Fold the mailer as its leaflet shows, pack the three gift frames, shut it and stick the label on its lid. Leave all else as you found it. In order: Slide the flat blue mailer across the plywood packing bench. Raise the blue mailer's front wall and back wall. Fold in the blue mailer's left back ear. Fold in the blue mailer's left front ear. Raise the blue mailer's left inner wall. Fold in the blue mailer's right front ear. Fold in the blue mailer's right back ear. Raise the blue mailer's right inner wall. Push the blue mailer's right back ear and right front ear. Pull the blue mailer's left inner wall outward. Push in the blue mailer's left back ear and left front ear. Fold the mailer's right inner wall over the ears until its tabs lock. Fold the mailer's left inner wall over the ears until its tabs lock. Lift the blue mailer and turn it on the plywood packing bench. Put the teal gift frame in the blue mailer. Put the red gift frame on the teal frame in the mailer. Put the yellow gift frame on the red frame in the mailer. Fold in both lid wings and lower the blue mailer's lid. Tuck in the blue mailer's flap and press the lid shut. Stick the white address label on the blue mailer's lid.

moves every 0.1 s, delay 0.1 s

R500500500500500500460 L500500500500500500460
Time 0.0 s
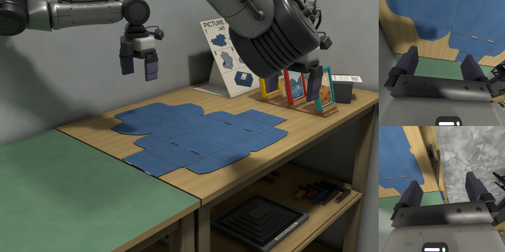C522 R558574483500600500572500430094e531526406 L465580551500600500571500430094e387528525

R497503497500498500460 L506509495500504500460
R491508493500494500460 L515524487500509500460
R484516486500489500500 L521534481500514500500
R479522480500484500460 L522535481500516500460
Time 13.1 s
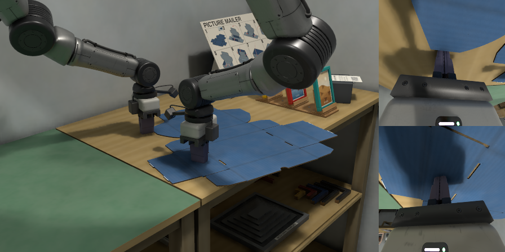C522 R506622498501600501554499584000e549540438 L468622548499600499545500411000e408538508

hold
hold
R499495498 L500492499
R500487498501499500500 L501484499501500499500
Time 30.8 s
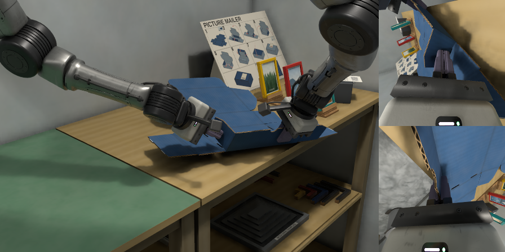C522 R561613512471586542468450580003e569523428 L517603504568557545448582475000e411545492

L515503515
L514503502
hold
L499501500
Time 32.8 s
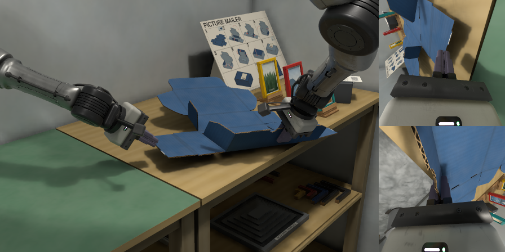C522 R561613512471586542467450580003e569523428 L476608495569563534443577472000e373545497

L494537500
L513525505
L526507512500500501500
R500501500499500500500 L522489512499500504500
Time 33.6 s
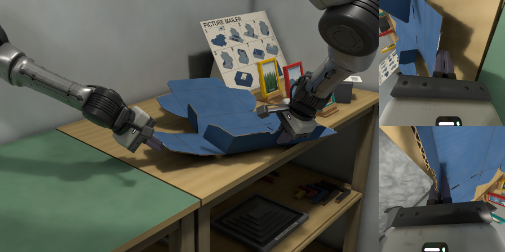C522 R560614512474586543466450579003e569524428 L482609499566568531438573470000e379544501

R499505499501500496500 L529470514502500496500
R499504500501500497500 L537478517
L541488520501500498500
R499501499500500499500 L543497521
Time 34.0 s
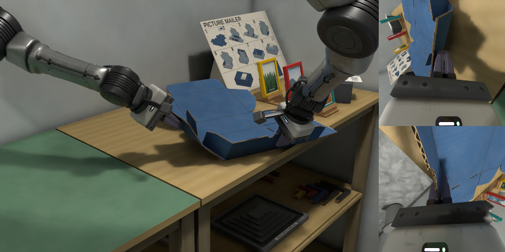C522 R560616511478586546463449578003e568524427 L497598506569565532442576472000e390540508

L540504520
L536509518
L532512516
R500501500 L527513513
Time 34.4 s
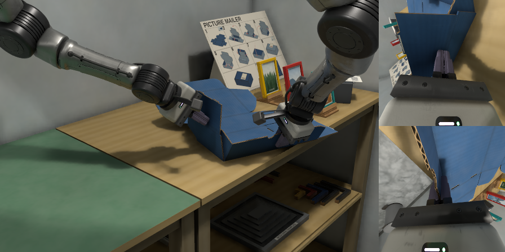C522 R560616511479586546464449578003e568524427 L511600513570564532442577472000e402539508

L522513511
L516511508
L510508506
L502496502
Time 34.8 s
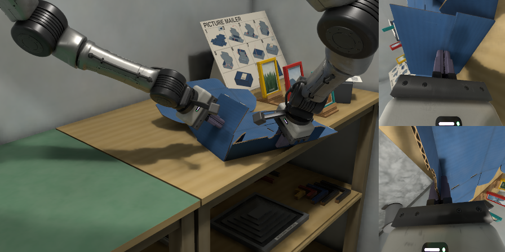C522 R560616511479586546463449578003e568524427 L520604517570564533443577472001e414537504

L496484499
L488468494
L478458489e468492525
L472453487e465490526
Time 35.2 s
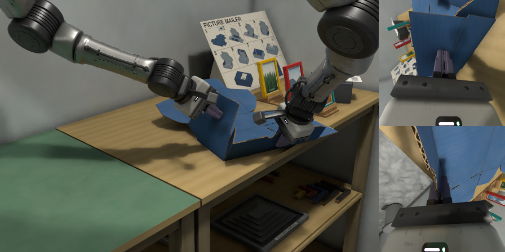C522 R560616511479586546464449578003e568525427 L517595516569564533442577472000e411536508

L474454488e470490522
L484470492
hold
hold
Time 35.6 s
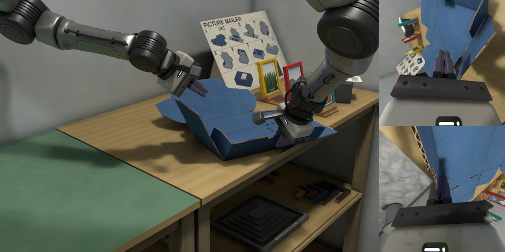C522 R560616511479586546464449578003e568525427 L509580512569564533442577472000e400532517

hold
L499499499
hold
R497501496502500501500 L497500499
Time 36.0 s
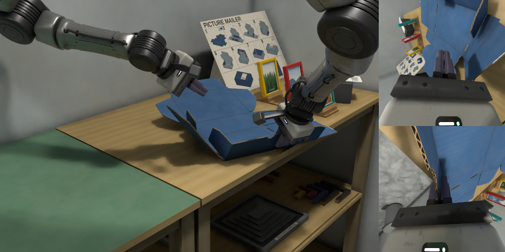C522 R560616511479586546463449578003e568525427 L509580512569564533442577472000e399532517

R493501492505502502500 L494501498499499501500
R488502487509505503500 L489502496498498502500
R485503483513506505500 L486502495498498503500
R483503481516507506500 L484502495498498503500
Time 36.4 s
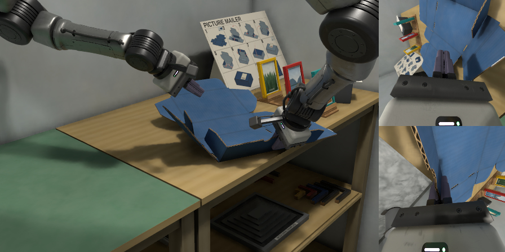C522 R556617508478580556470440574003e568525422 L506580511568566533441575470000e398533517

R483502481516507505500 L484502495498498503500
R482503481515508505500 L483502494498498504500
R483503480515509505500 L483503494498498504500
R480502478513512504500 L485504494498498503500
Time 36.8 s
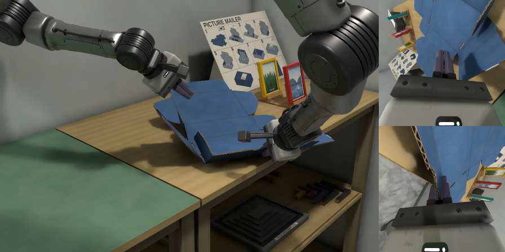C522 R549618500479563574482423561003e557533406 L499581509563570533438571466000e393533517

R477501476511515502500 L486505494498497503500
R474501477507517501500 L486505494498497503500
R472501478503517501500 L486505494498498503530
R473500483499517501500 L487505494498498503500
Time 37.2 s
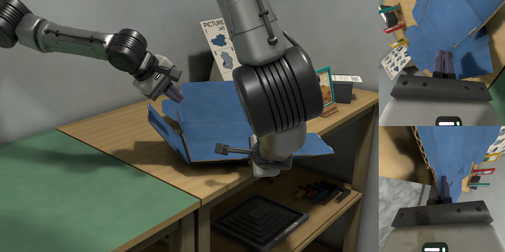C522 R539618490495552585497415552003e530543390 L493583506559574533437567462000e389534516

R474499487495516502500 L487506494498498504500
R475498490493516502500 L488507494498498504500
R476499488492516503500 L488507494498498503500
R474500487491516503500 L487508493498497503500
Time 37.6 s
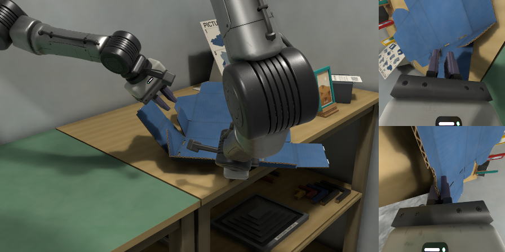C522 R528617485516558580512418557003e526541383 L487585504554578532434563458020e386535515

R473500487490515503500 L487509493498497503500
R474499489491515503500 L488509493498498503500
R476499492491515504500 L489510493498498503500
R475500494491516506500 L489510493498498504500
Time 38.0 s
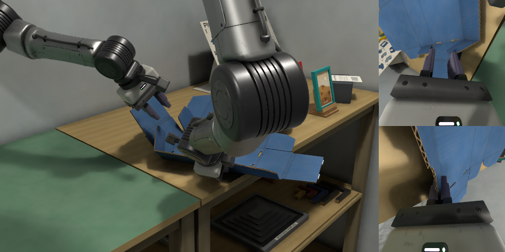C522 R516617480532570564531428562003e519543382 L481590501549581532433558453030e383537512

R477500497492516506500 L490511493498498504500
R477500498493516507500 L489511493498498503500
R476500498492516507500 L488511492498498503500e496502497
R476501497492516508500 L489510492498498503500
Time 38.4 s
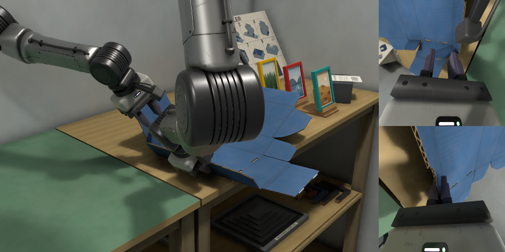C522 R506616478540579547551438560003e506546385 L477594498544585531432553450030e381538510

R477501498493516508500 L490511493498497503500
R480501498494514507500 L495519495
R484501498495510506500 L502529498
R492501499497506504500 L509531503500500501500
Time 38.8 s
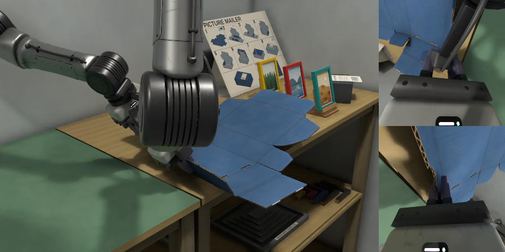C522 R498616478541585533566447554003e496548387 L474601496540586530432550447030e381540508

R498502499499502502500 L511528506
L511525507
L510523507500500500470
L508516506
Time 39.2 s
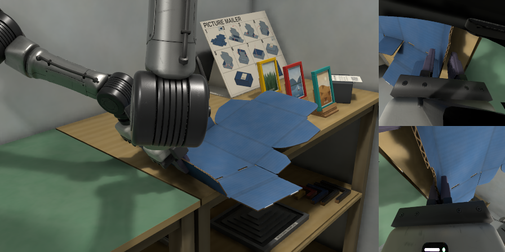C522 R497616478541586530568449553003e493548388 L479614499540587530431550447030e388543504

L504509504
L501504501
hold
hold
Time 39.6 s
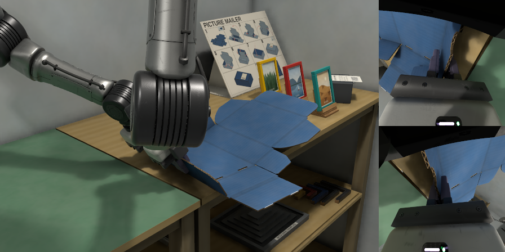C522 R497616478541586530568449553003e493548388 L481616499540587530431550447006e390543503

hold
hold
R500502500500500501519
L500499500499500500500
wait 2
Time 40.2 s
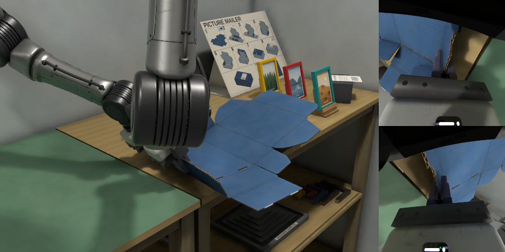C522 R497616478540587530569450553003e493548389 L481616499540586530431550447003e389543503

hold
R502500500
R499496498
R494486495
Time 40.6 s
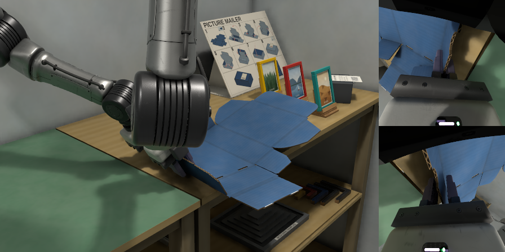C522 R497616478540587530569450553022e493548388 L481616500540586531432550447003e389543503

R489476491
R486469489
R487472487501502502500
R493483486502507507500
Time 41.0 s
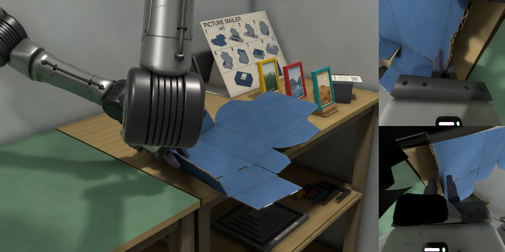C522 R492606474539587530569451553022e490544381 L481616500540586531432551447003e389543503

R498493484503510512500
R499498483503512515500
R499498483503512515500
R499497484503512515500
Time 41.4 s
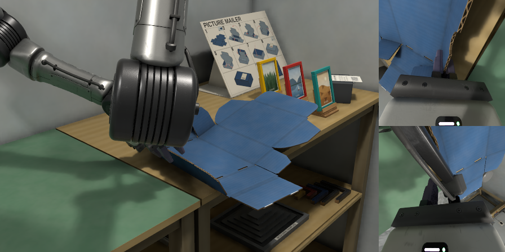C522 R491603467528592529584462539022e489540374 L481616500540586531432551447003e389543503

R500497484504512515500
R499497483503512515500
R499497483503512515500 L500500500498500500500
R499497484503512515500 L499497500496500498500
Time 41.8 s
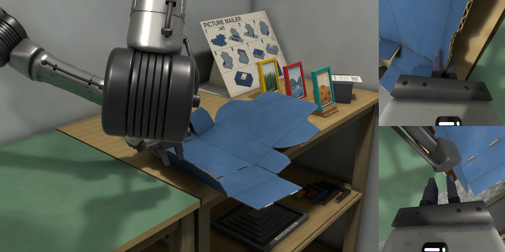C522 R490601461514594530595478524022e489536368 L481616500540586531432551447003e389543503

R499497484503512515500 L499494501495500496500
R499497484504512515500 L499493501494500496500
R500497484504512516478 L499495501494500497500
R501497485503512516500
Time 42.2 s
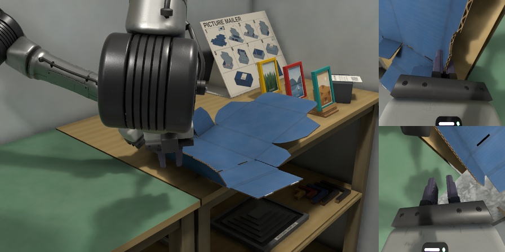C522 R490600454499594534600499506022e491530361 L480614500544586526434550445003e387542505

R503499487503512515500 L500500500499500499500
R506501488503512515500
R509503489503512515500
R511504491503512515500
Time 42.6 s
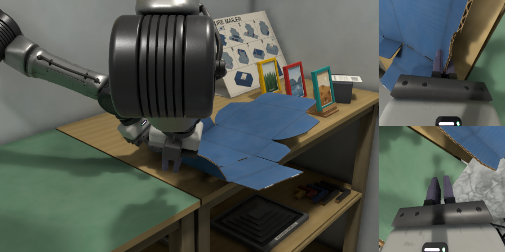C522 R491600448483590541596524487002e498524354 L480613500546586524435551443003e385542506

R511505491503512515500 L500500500
R511504492503512515500
R512504492503512515500
R512504492504511515500
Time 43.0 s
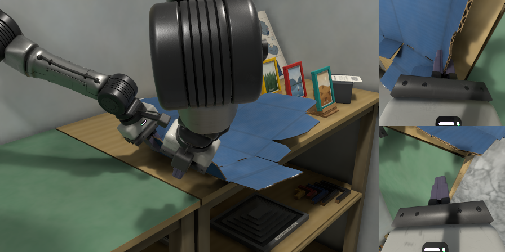C522 R495601445473584548586543474000e506521352 L480613500546586524435550443003e385542506

R511504491504512515500
R512504491503512515500
R510504493503511514500
R509503495503508511500e552490515
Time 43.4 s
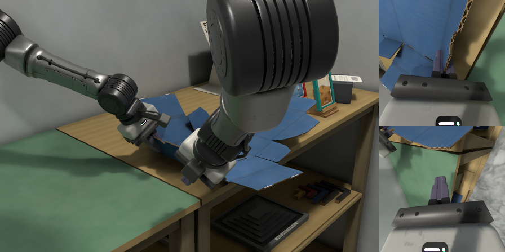C522 R500603441465574558569562463000e521517352 L480613500546586524435551444003e385542506

R506502495502506508500e543491515
R506502496501505507500
R505502496500505507500
R507503496501507509500
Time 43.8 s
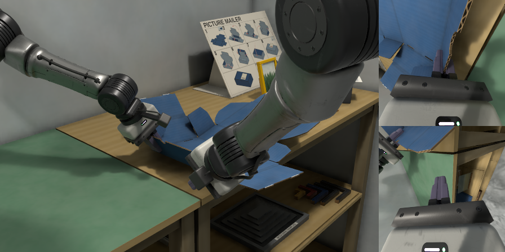C522 R504604439461567564555572458000e536513356 L480613500546586524435551443003e385542506

R509503495502509512500
R513507500503509511500
R517512510502507508500
R509512521502505505500
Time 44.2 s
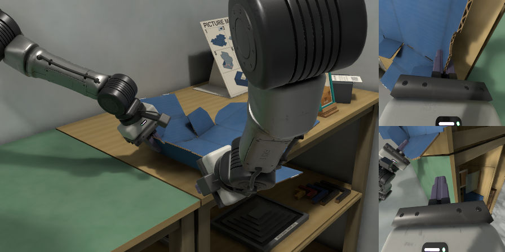C522 R508606437460560570540580455000e523516352 L480613500546586524435551444003e385542506

R495507528501502502500
R491501529e516512516
R501496529
R509492528
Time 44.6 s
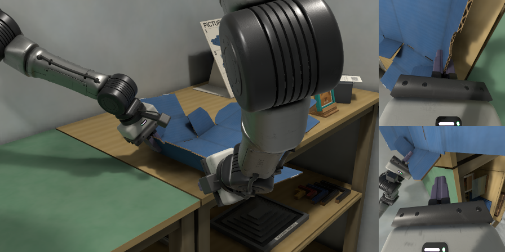C522 R508609449460557572535582455000e527524360 L480613500546586524435551444003e385542506

R511489527
R507488528
R501490531
R503493537
